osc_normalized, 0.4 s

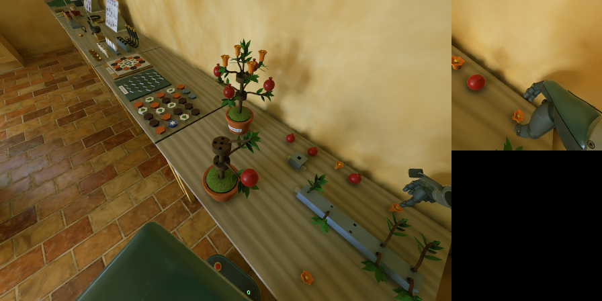R 674 -382 933, -1 0 -100, 98 -22 -1, 60, tips 15 9 124, 24 84 125, 7 84 125, -10 40 65, -21 39 59. Base. Camera 116 36 1514, 50 34 -79, 56 -83 0

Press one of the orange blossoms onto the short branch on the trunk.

[0.021, -0.130, -0.296, 0.003, -0.012, -0.049, -0.25, 0.000, 0.000, 0.000, 0.000, 0.000, 0.000, 0.000, 0.000, 0.000, 0.000, 0.000, 0.000, 0.000, 0.000, 0.000, 0.000, 0.000, 0.000]
